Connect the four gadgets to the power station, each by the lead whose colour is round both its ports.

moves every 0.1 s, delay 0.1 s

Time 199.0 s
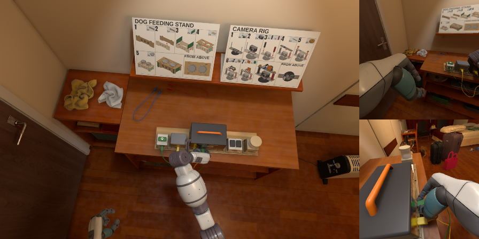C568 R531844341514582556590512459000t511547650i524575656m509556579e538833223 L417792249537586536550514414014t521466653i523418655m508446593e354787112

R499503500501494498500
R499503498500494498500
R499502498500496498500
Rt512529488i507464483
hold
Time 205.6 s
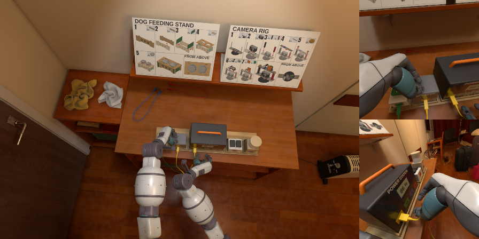C568 R531846331505571571600500493012t521535653i523582655m508554593e555857208 L488826354545589502508498400000t523455652i525431653m508446592e466776214

L500507502t500480492i502518492m500500496
Lt500482493i500516493m500500496
Lt499487495i500511495m501500496
Lt497510503i498489504m500500503
Lt498511503i499489504m500500504
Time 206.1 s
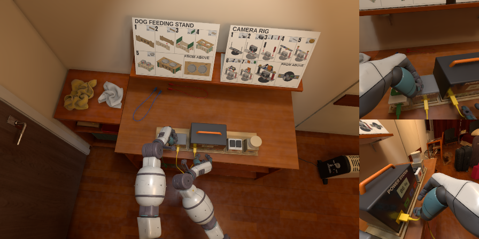C568 R531846331505571571600500493012t521535653i523582655m508554593e555857208 L488826354545589502508498400000t524449650i525435652m509445585e466776214

Lt497512503i499490503
Lt497511502i499491502m500500503
Lt496510503i498491502m500500504
hold
Lt496509503i498493502
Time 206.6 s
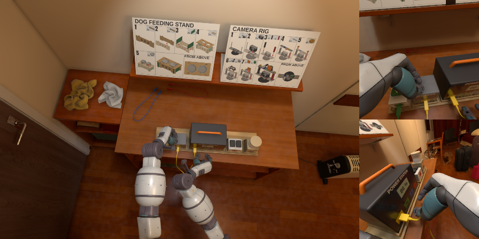C568 R531846331505571571600500493012t521535653i523582655m508554593e555857208 L488826355545589502508498400000t523456652i525428654m509446591e466776214

Lm500500501
Lt496509502
Lt495508502
Lt495508502
hold
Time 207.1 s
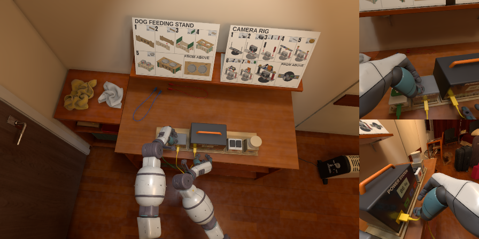C568 R531846331505571571600500493012t521535653i523582655m508554593e555857208 L488826355545589502508498400002t523457653i524425655m509446593e466776214

Lt494508501
hold
Lt494508501i499498500
hold
Li499499500
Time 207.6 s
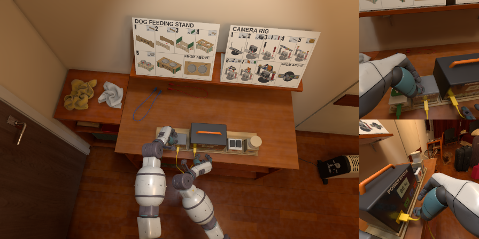C568 R531846331505571571600500493012t521535653i523582655m508554593e555857208 L488826355545589502508498400003t523458654i523424656m509446593e466776214

Lt493508500
hold
Li500500499
hold
Lt493507501
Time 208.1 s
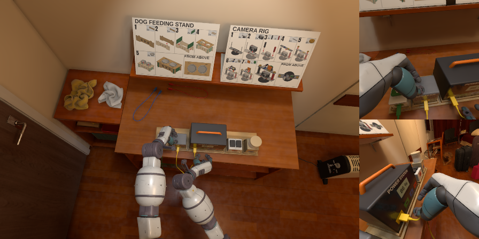C568 R531846331505571571600500493012t521535653i523582655m508554593e555857208 L488826355545589502509498400004t522459653i524424655m509446593e466776214

Li500501500
hold
hold
hold
hold
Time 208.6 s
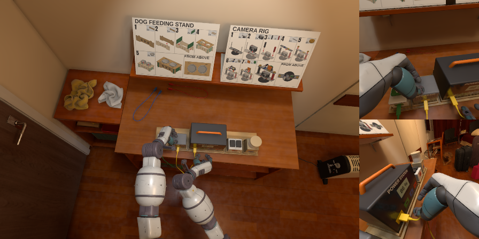C568 R531846331505571571600500493012t521535653i523582655m508554593e555857208 L488826354545589502508498400003t522459653i524425655m509446593e466776214

Lt492507501
hold
hold
hold
Lt493507502
